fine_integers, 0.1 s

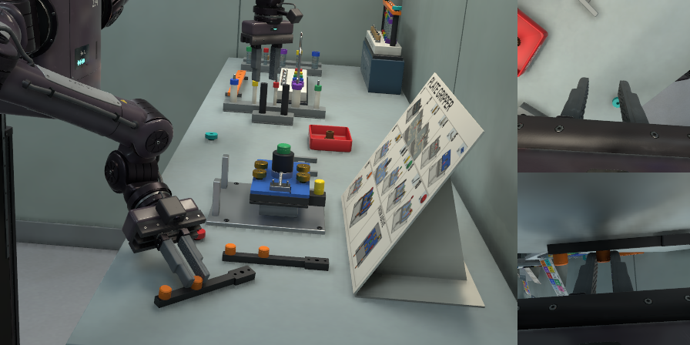R 448 -424 30, 63 -59 -50, 69 73 0, 16. L 441 303 183, 0 0 -100, -74 -67 0, 36. Base. Camera 653 -1411 525, -12 94 -32, 99 14 6
44818,-42359,2995,7857,19784,-4505,1558,44079,30286,18254,-28732,12658,-2,3611,0,0,0

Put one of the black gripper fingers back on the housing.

44801,-42335,3001,7854,19763,-4498,3558,44059,30297,18256,-28736,12661,-6,3611,3,-3,-3
